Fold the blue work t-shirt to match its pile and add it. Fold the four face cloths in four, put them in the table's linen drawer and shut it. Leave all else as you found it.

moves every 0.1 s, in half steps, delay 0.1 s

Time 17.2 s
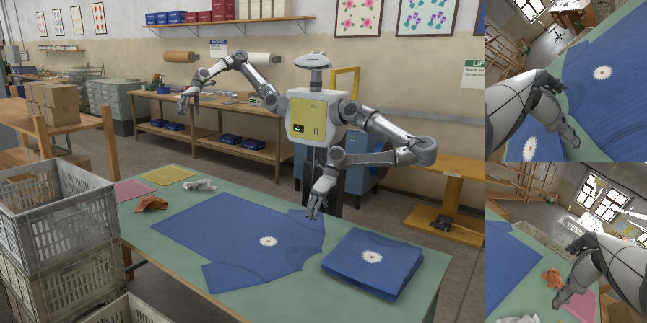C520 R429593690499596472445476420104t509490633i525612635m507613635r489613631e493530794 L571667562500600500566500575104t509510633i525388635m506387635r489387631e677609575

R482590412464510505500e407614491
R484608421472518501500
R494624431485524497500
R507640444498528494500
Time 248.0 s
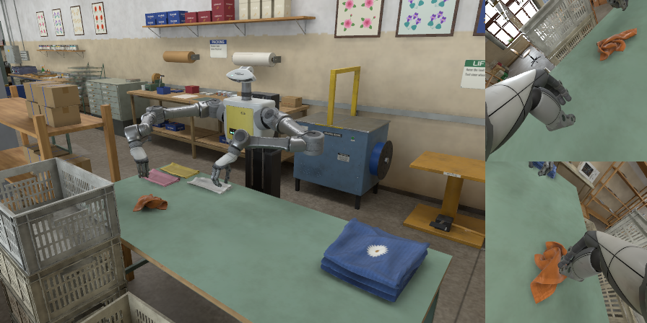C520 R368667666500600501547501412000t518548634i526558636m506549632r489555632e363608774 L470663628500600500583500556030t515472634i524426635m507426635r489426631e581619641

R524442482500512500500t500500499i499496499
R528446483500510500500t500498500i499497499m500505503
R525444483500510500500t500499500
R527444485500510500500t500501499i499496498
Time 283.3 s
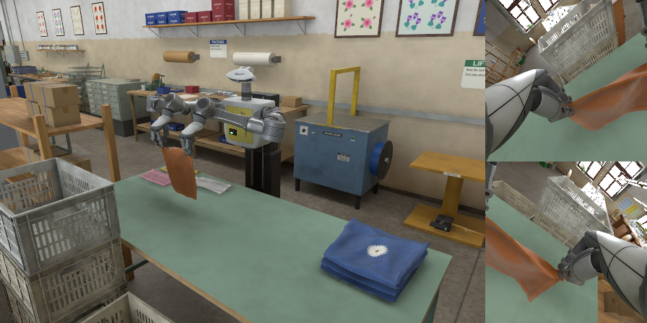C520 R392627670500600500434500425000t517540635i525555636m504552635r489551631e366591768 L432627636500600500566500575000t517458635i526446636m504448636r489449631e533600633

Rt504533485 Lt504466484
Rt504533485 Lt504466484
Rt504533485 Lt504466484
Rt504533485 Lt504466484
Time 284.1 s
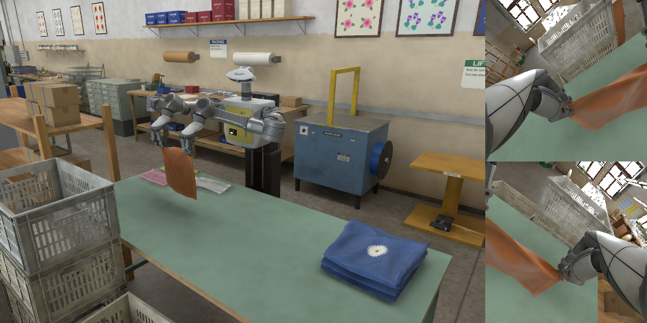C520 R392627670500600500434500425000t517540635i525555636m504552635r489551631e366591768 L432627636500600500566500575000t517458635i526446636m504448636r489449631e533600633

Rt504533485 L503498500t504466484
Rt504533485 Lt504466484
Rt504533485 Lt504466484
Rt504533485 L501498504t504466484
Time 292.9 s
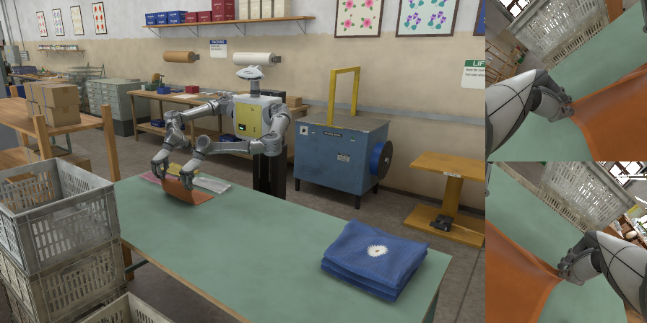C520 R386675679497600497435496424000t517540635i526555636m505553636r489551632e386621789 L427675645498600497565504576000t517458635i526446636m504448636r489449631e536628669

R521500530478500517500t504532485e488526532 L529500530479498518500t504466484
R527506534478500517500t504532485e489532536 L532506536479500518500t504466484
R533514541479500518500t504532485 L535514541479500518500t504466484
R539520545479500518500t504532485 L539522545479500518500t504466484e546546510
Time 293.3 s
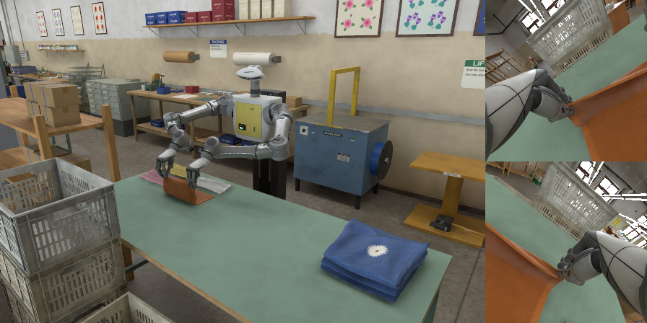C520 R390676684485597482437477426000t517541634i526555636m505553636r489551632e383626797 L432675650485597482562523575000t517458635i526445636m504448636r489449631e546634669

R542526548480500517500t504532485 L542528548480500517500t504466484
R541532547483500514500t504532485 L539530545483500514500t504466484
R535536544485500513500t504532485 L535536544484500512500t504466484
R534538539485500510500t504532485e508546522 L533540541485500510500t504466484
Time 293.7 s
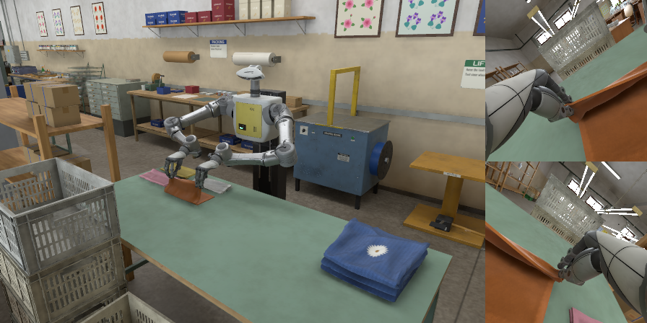C520 R398680693474591469441459430000t517541634i526556636m505553636r489551632e383636804 L440680658473591469558541570000t517458635i527445636m504448636r489449631e555644672

R532540536488500508500t504532485 L531542539489500509500t504466484
R529540533492500507500t504532485 L529540533494500505500t504467484
R526542530t504532485 L526540530497500503500t504467484e519526515
R521536527t504532485 L522534526t504467484e512518511
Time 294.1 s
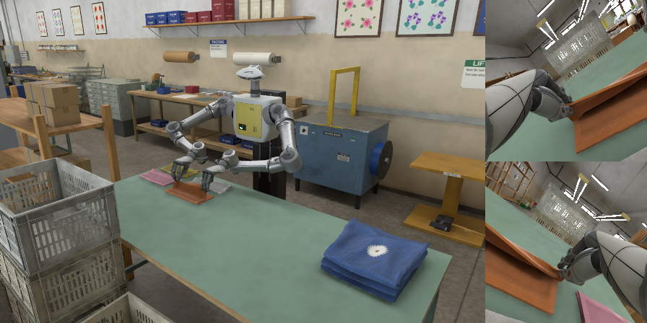C520 R404688700468586461444450434000t517541634i526556636m505553636r489551632e385645809 L446688666468587462555550567000t517458635i527445636m504448636r489449631e561654676

R516528521t504532485 L517530520t504467484
R512520514t504532485 L510522515t504467484
R508512509t504532485 L506512510t504467484
Rt504532485 L505506506t504467484
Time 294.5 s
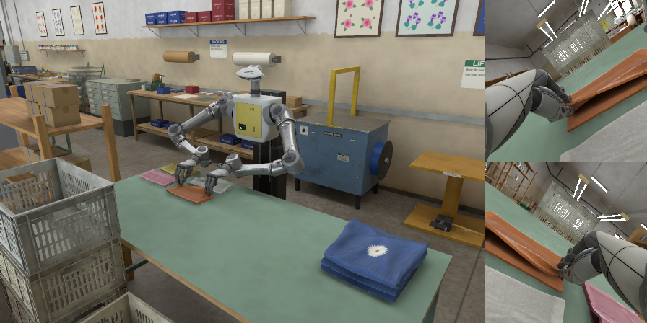C520 R407694704468586461444449434000t517541634i526556636m505553636r489551632e386650811 L449694670467586462555550566000t517458635i527445636m504448636r489449631e564657678

Rt504532485 L503500503t504467484
R501498502t504532485 Lt504467484
Rt504532485 Lt504467484
Rt504532485 Lt504467484
Rt503525489i496485494m501495496r500504501 Lt503475489i495513495m502506496r500496500
Rt499504497i499506500m502511500r500511501 L503496503t499499497i499493500m502488500r499477504
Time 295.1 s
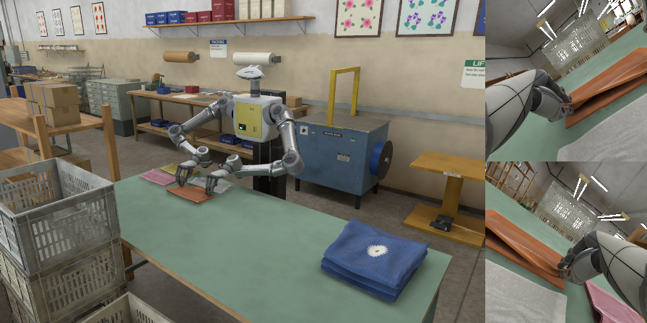C520 R408695704468586461444450434000t517541634i526556636m505553636r489551632e387651811 L450695670467586462555550567000t517458635i527445636m504448636r489449631e564658679

R501494504t497483500i499520500m501520500r500524502 L503494503t496523500i500474501m502472500r500473501
R502492506t496477501i500524500m500521500r500523500 L504492505499500498500t496527500i501474500m501472501r500475499
R505492506502500499500t496478501i499520499m500515499r500515499 L502492506t496525500i499481499m501482499
R504492505t499491500i499509499m500510500r500508498 L502492506t498510499i499490498m501490499r500491499
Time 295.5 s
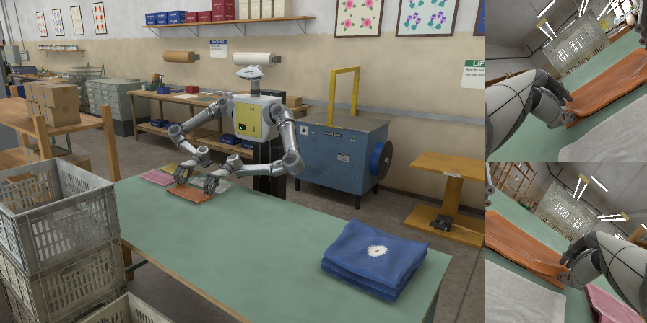C520 R408695705468586461444450434027t515529634i526573636m506572636r489573633e386650812 L450695671468586462555550566035t514475635i526424637m506423636r489423633e565658679

R504490505m500505500 L504492505502500499500i499495499r500495499
R502490506502500499500 L504490505503500497500m500497500
R502490506503500497500r500501500 L504490505
R504492505503500497500 L504490505503500497500
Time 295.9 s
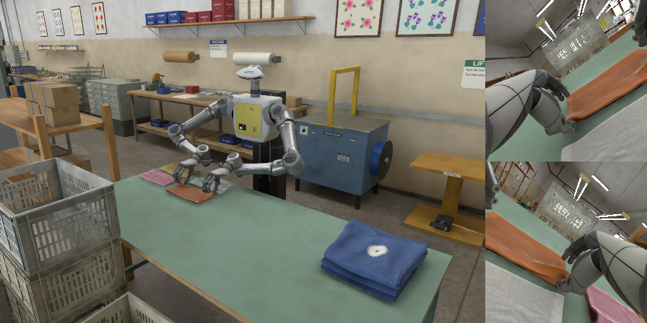C520 R409693705469587462444451433046t513520634i525581635m506581635r489581631e386650812 L451693671469587462556549567055t513485634i525414635m507414635r489414631e565657678

R503494503 L504492505
R503494503503500500500 L501494504502500499500
R500492503 L501494504502500499500
R501488502503500497500e495486494 L500490503
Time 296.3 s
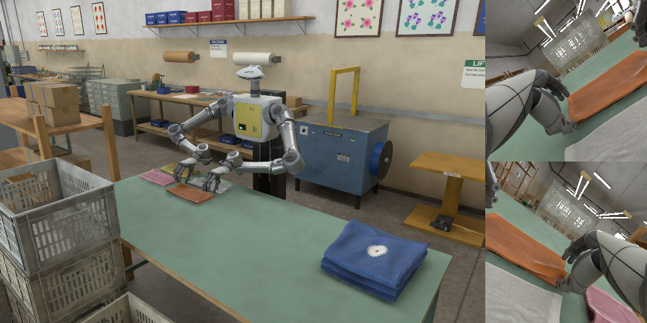C520 R409692706470588464443453433046t513520634i525582635m506581635r489581631e386649811 L451692672470588464557547568055t513485634i525414635m507414635r489413631e565656678

R501478502505500496500e493480492 L501480502503500497500
R501468502506500495500e491474492 L500468500505500496500
R500464503506500495500e492472491 L500460500508500493500
R501462502505500496500 L498460501508500493500
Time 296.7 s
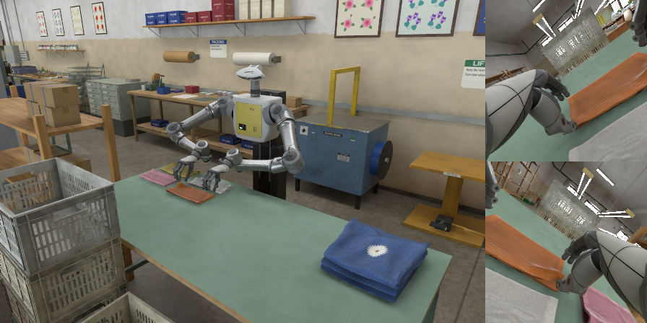C520 R409689706472590467442456431046t513520634i525582635m506581635r489581631e384645810 L451689672471589466557545569055t513485634i525414635m507414635r489413631e564654676

R500468506 L497462500508504493500e493462482
R499474514 L497466500509512492500
R496480522498502501500 L494468500509520492500
R497482530 L492470499506526492500
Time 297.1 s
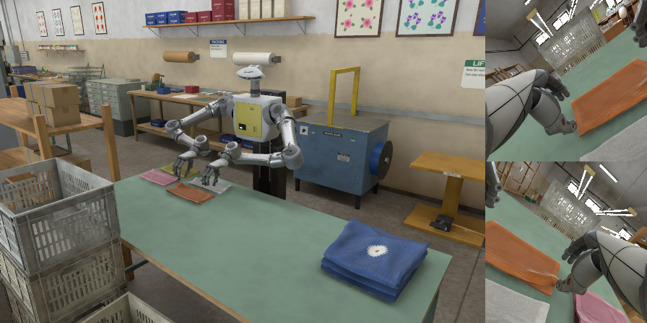C520 R409682707473591469441459430046t513520634i525582635m506581635r489581631e383641811 L451682672475593472562538569055t513485634i525414635m507414635r489413631e563646673

R498486534497502503500 L487474498506530492500
R497488540497502503500 L487478498506534492500
R497494542497502503500 L487482498506536495500
R496494541 L487484498506536495500
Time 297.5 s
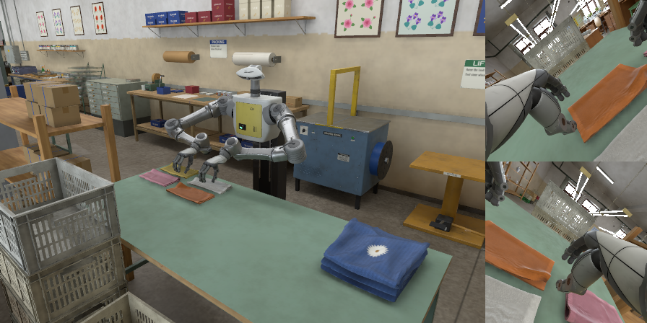C520 R408680714472590467441457432046t513520634i525582635m506581635r489581631e381641816 L448677672476595482577530556055t513485634i525414635m507414635r489413631e566637670

R497496540497500503500e491494529 L487488498505534493500
R497498537497500503500 L486490499502532493500e497448487
R496500535497500503500 L487494501502530493500e491452489
R496500535 L487494501503530492500
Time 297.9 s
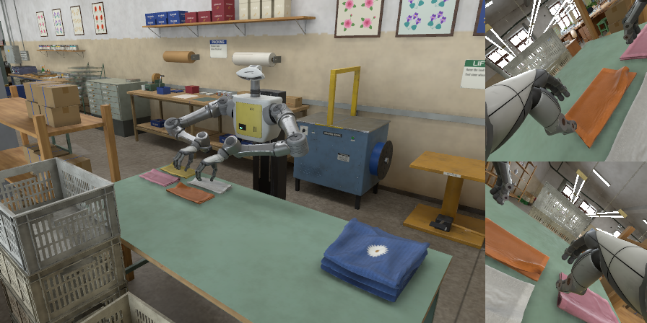C520 R407679721470589465442454433046t513520634i525582635m506581635r489581631e379640822 L446675671477597490590525536055t513485634i525414635m507414635r489413631e567627667

R497500537497500503500 L487494503505530493500
R497500537497500503500 L484494503503528495500
R497500537497500503500 L486496502502528493500
R499500535497500503500 L484496503501528492500
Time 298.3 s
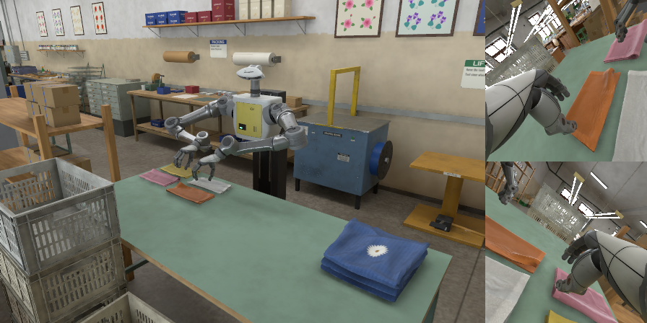C520 R407679728469588464442452434046t513520634i525582635m506581635r489581631e378640829 L443674672481598497597520517055t513485634i525414635m507414635r489413631e564618665

R497502537497500503500 L486494505499530493500
R497502537497500503500 L484494506500530494500
R497502537497500503500 L486496505500528494500
R498502534e498494525 L486496505500524494500
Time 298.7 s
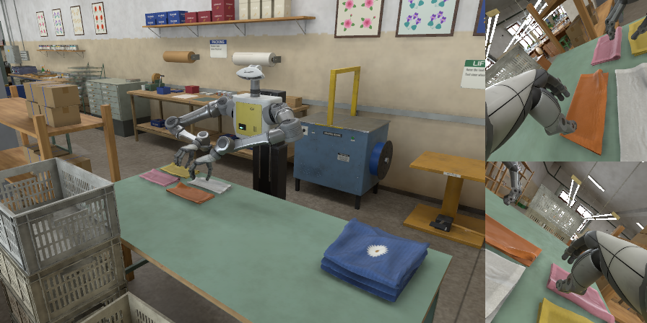C520 R406679735467586462443449435046t514520634i525582635m506581635r489581631e378641837 L440674672485599500599515496055t513485634i525414635m507414635r489413631e558607665

R498502528498502501500e497494521 L487498503499520496500
R500500521497500503500 L491498505499518496500
R500502516 L494498505499514496500e469480504
R499500511 L497496505499508498500
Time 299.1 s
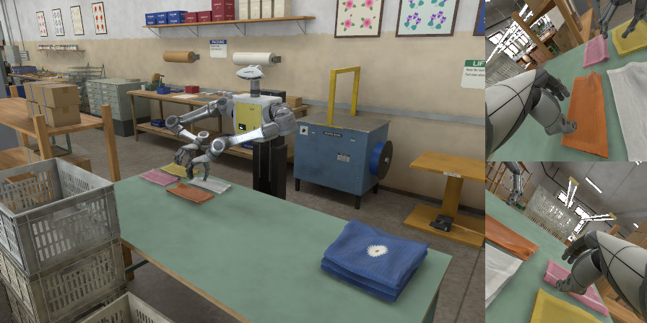C520 R405680741466585460444448436046t514520634i525582635m506581635r489581631e378640842 L437674673489599502598511481055t513485634i525414635m507414635r489413631e551600665

R501500507
L501498502
hold
hold
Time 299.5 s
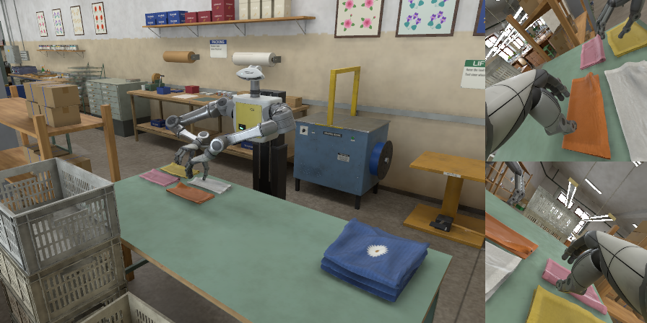C520 R405680743466585460444447436046t514520634i525582635m506581635r489581631e378641844 L436673673490599502597511477055t513485634i525414635m507414635r489413631e549598665

L498500504502504499500
L491502508500510497500
L478508511497520497500
L469516516497528497500
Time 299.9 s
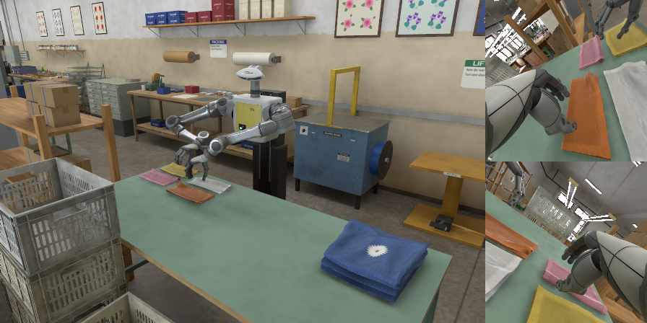C520 R405680742465585460444447436046t513520634i525582635m506581635r489581631e378641844 L435674674491600503596510474055t513485634i525414635m507414635r489413631e547598665

L466526519499532496500
L468532518499534496500
L470536518498534494500
L473540518498532494500e434542518
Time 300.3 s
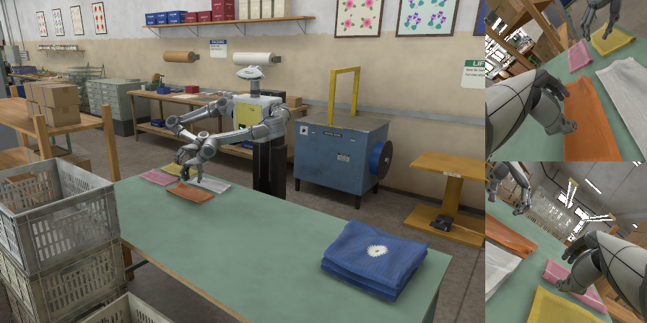C520 R405680742466585460444447436046t513520634i525582635m506581635r489581631e378641844 L428679677494600503589507454055t513485634i525414635m507414635r489413631e537605667

L476550515496528495500
L484558512497524497500
L492550507
L500530503497504500500
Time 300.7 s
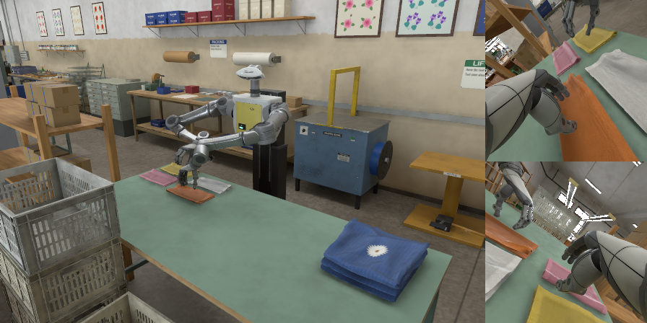C520 R405680743466585460444447436046t513520634i525582635m506581635r489581631e378640844 L423690680498600503577503437055t513485634i525414635m507414635r489413631e525615670

L503512500
hold
hold
hold
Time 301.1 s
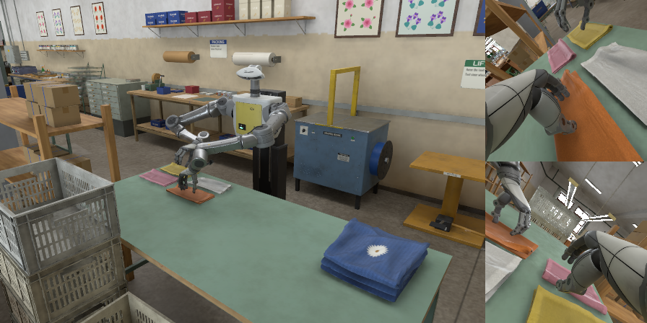C520 R405680743466585460444447436046t513520634i525582635m506581635r489581631e378640844 L423694680499600502576502435055t513485634i525414635m507414635r489413631e524617671

L501500502
L501506502
L503510500
L503508500
L503506500
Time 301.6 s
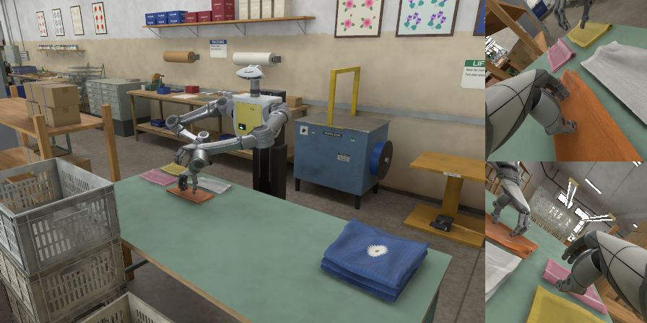C520 R405680743466585460444447436046t514520634i525582635m506581635r489581631e378640844 L423695680499600502576502435055t513485634i525414635m507414635r489413631e524618671

hold
L501502502
L501502502
hold
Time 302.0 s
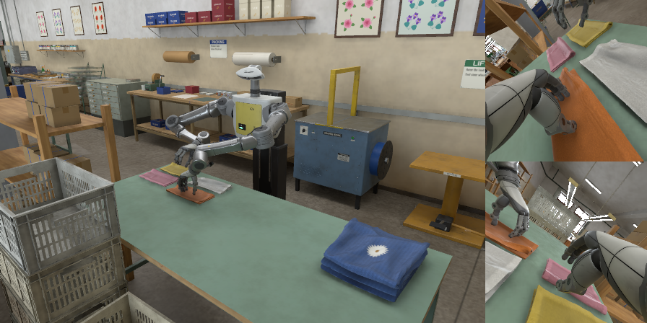C520 R405680743466585460444447436046t513520634i525582635m506581635r489581631e378640844 L423696680499600502576502435055t513485634i525414635m507414635r489413631e524619671

L503500500
L503500500
L503502500
L503502503
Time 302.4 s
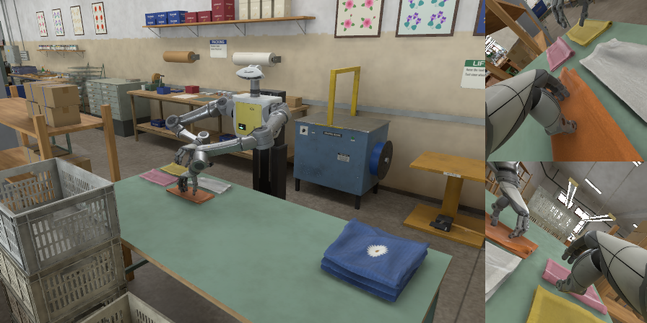C520 R405680743466585460444447436046t513520634i525582635m506581635r489581631e378640844 L423697680499600502576502435055t513485634i525414635m507414635r489413631e524620671

L503502503
hold
L503502500
L503502500
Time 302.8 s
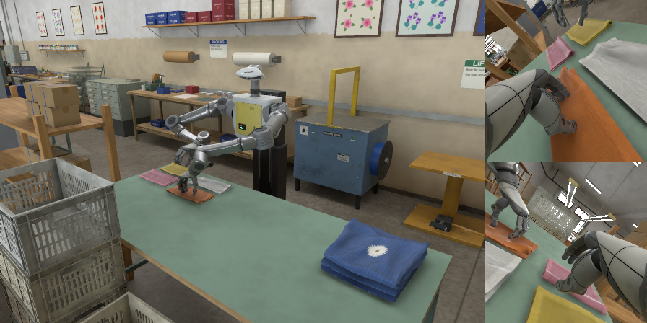C520 R405680743466585460444447436046t514520634i525582635m506581635r489581631e378640844 L423698680498600501576502435055t513485634i525414635m507414635r489413631e524620672

hold
L501502502
Lt500500501
hold
Lt500498500i500502500m500501500r500502500
Lt501495500i500505500m500505500r500505500
hold
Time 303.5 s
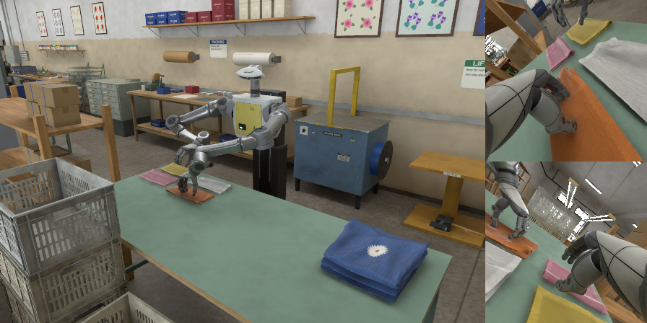C520 R405680743466585460444447436046t514520634i525582635m506581635r489581631e378640844 L423698680498600501576502435054t513484634i525414635m507414635r489414631e523620672

L504504502t501495500i500505500m500505500r500505500
Lt501495500i500505500m500505500r500505500
Li500505500r500505500
Lt501495500i500505500m500504500r500505500
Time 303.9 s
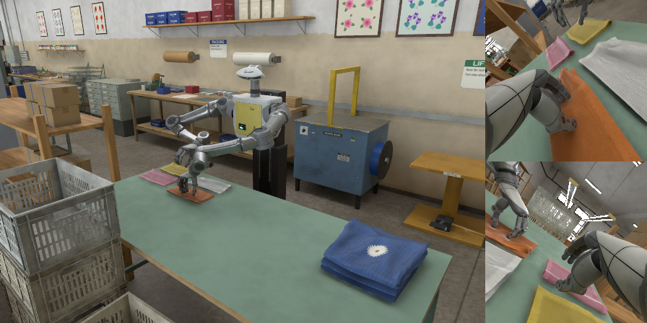C520 R405680743466585460444447436046t513520634i525582635m506581635r489581631e378640844 L423698680498600501576502435045t513481634i525420636m507420635r489420631e523620672

Lt501495500i500506500m500504500r500505500
Lt501494500i500506500m500504501r500505500
Lt501494500i500506500m500504501r500505500
Lt501494500i500506500m500505500r500505500
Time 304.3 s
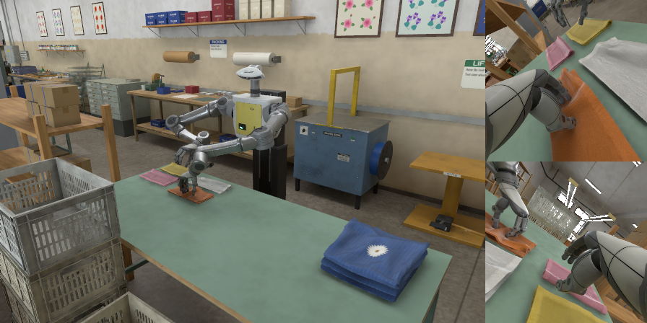C520 R405680743466585460444447436046t513520634i525582635m506581635r489581631e378640844 L423698680498600501576502435038t514478635i525425636m507424635r489426631e523620672

Lt501493500i500507500m500506500r500505500
Lt501493500i500507500m500506500r500505500
Lt501493500i500507500m500505500r500505500
Lt501493499i500508499m500506499r500505500
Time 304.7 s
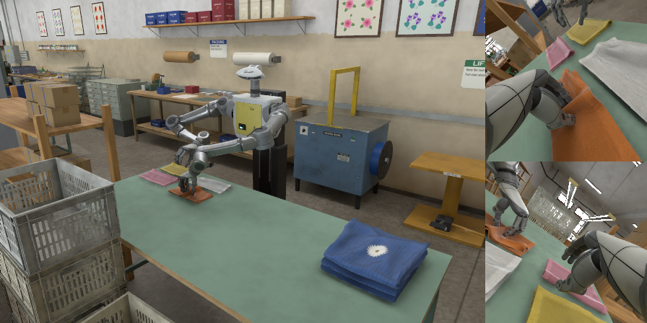C520 R405680743466585460444447436046t513520634i525582635m506581635r489581631e378640844 L423698680498600501576502435024t515472635i525433636m507431636r489433631e523620672

Lt501492499i500508499m500506500r500505500
Lt501493499i500507499m500505500r500505500
Lt501494500i500506500m500505500r500505500
Lt500499500i500507500m500506500r500505500
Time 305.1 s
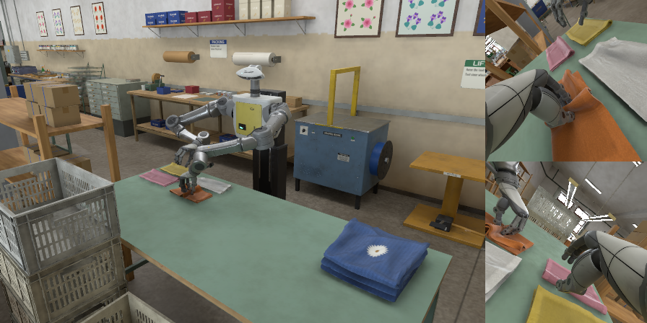C520 R405680743466585460444447436046t514520634i525582635m506581635r489581631e378640844 L423698680498600501576502435012t516467635i525440636m507438636r489439631e523620672

Li499507499m500506500r500505500
Li499507498m500507499r500506500
Li499503499m500507499r500505500
Lt501493499i499503499m499502499
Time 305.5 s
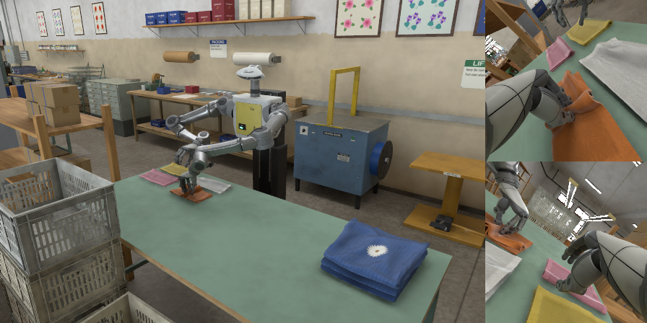C520 R405680743466585460444447436046t513520634i525582635m506581635r489581631e378640844 L423698680498600501576502435009t515469635i526445636m507443636r489445632e523620672

L504504499t502481495i498509497m499504497
Lt504469490i496515494m499508496
Lt505463485i495519491m499510495
Lt504464485
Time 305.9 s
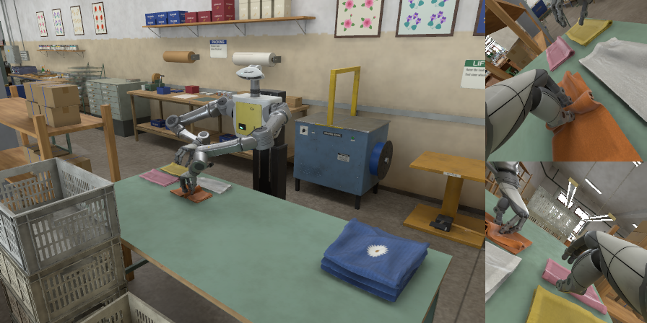C520 R405680743466585460444447436046t514520634i525582635m506581635r489581631e378640844 L423698680498600501576502435006t516467635i525446636m507444636r489447632e523620672

Lt504464485m499510495
Lt504465486
Lt504465486i495520491
L503506503t504465486
Lt504464486m500511495
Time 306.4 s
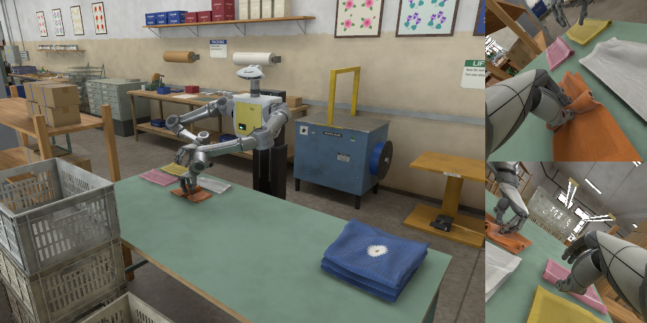C520 R405680743466585460444447436046t513520634i525582635m506581635r489581631e378640844 L423698680498600501576502435004t516466635i526446636m505444636r489448632e523620672

L503504503t505464485
Lt505464485
Lt505463485
Lt505463485
Lt505463485
Lt505463485
Lt505463485
Lt505463485
Lt505463485
Lt505463485
Lt505463485
Lt505463485
Lt505463485
Lt505463485
Lt505463485
Lt505463485
Lt505463485
Lt505463485
Lt505463485
L501498502t505463485
L503494500t505463485
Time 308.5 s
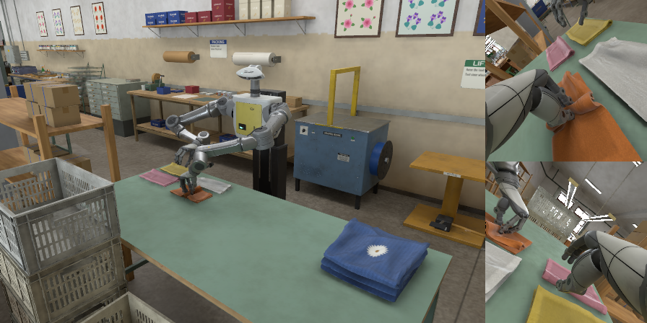C520 R405680743466585460444447436046t514520634i525582635m506581635r489581631e378640844 L423698680498600501576502435004t516466635i527447635m505445636r489448632e523620672

L504490502t505463485
L503476503t505463485m501511494r500501499
L501458502t505463485
L501442502t505463485
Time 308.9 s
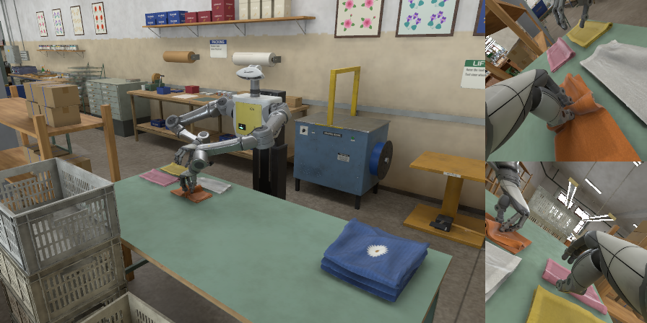C520 R405680742466585460444447436046t513520634i525582635m506581635r489581631e378640844 L423695680498600501576502435004t516466635i527447635m506445636r489448632e524619671

L503436503t505463485
L504434502t505463485m499512494e502466496
L503432500t505463485e500462497
L506434500500500497500t505463485e499460498
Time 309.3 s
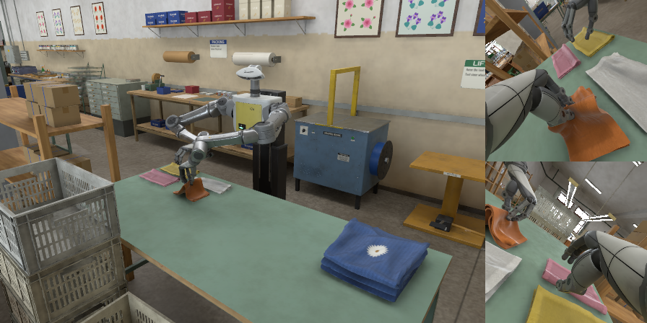C520 R405680743466585460444447436046t514520634i525582635m506581635r489581631e378640844 L423682680498600501576502435004t516466635i527447635m506444636r489448631e526612670

L507434502t505463485
L510436505t505463485
L512440505499500498500t505463485
L519446510t505463485
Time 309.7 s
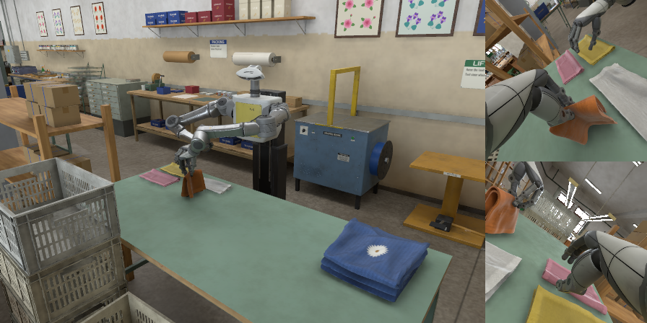C520 R405680743466585460444447436046t513520634i525582635m506581635r489581631e378640844 L424669680499600501576501436004t516466635i527447635m505444636r489448631e527604669

L524456516t505463485
L520468514t505463485
L515480511t505463485e507486499
Lt505463485
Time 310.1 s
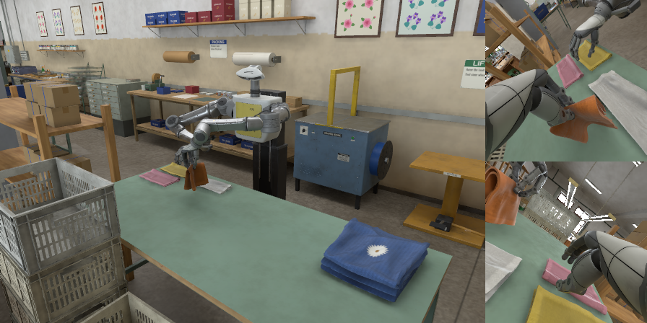C520 R405680743466585460444447436046t513520634i525582635m506581635r489581631e378640844 L428661683500600500577500436004t516466635i527447635m505444636r489448631e532599668

Lt505463485
Lt505463485
Lt505463485
Lt505463485
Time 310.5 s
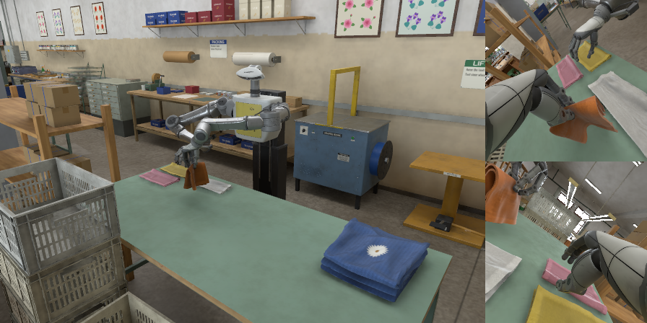C520 R405680742466585460444447436046t514520634i525582635m506581635r489581631e378640844 L428661683500600501576500436004t516466635i527447635m505444636r489448631e532597668

Lt505463485
Lt505463485
Lt505463485
Lt505463485
